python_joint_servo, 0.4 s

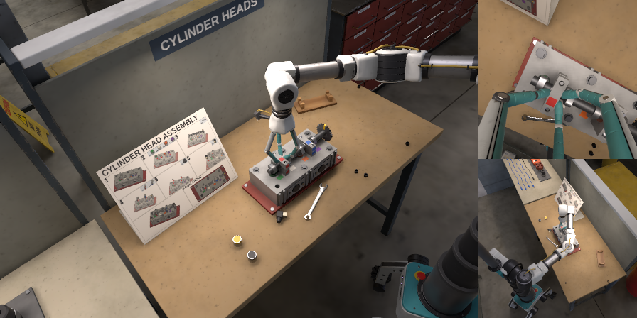R joints 76 13 -66 52 -113 95 -25, 677 -26 982, 2 3 -100, -51 -86 -3, 17, tips 0 -20 199, 11 7 198, -8 7 198. Torso joints 439. Base. Camera 398 783 1952, 32 -58 -75, -92 -38 -10
arm.servo_j([1.325, 0.231, -1.154, 0.907, -1.980, 1.656, -0.431])
arm.gripper.move(0.017)
arm.move_thumb(0.000, -0.020, 0.199)
arm.move_index(0.011, 0.007, 0.198)
arm.move_middle(-0.008, 0.007, 0.198)
torso.move(0.439)
base.move(0.000, 0.000, 0.000)

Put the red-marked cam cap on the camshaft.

arm.servo_j([1.313, 0.229, -1.159, 0.900, -1.985, 1.639, -0.435])
arm.gripper.move(0.001)
arm.move_thumb(0.000, -0.006, 0.195)
arm.move_index(0.012, -0.001, 0.197)
arm.move_middle(-0.008, -0.004, 0.196)
